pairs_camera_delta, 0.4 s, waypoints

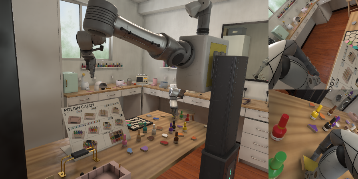R 369 247 1646, -4 99 17, -15 16 -98, 14, tips 15 29 134, 17 70 135, 7 47 71, -11 45 62. L -251 -84 1064, -4 98 22, 6 22 -97, 0, tips 17 -41 133, 20 -54 135, 7 -47 74, -11 -44 65. Base. Camera 579, 3 -98 -19

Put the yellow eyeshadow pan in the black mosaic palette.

R: position x=-26 y=-67 z=-17 rotation rx=+0.6 ry=-18.8 rz=-3.8 grip=-14 thumb thumb_x=+1 thumb_y=+15 thumb_z=-4 index index_x=+1 index_y=-14 index_z=-4 middle middle_x=+0 middle_y=+1 middle_z=-4 ring ring_x=+0 ring_y=+2 ring_z=-2 | L: position x=+0 y=+0 z=-1 rotation rx=-0.3 ry=+0.2 rz=-0.2 thumb thumb_x=+1 thumb_y=-3 thumb_z=-1 index index_x=+0 index_y=-3 index_z=+0 middle middle_x=+0 middle_y=+0 middle_z=+0 ring ring_x=+0 ring_y=+0 ring_z=+0 | base forward=+0 left=+0 turn_left=+0.0
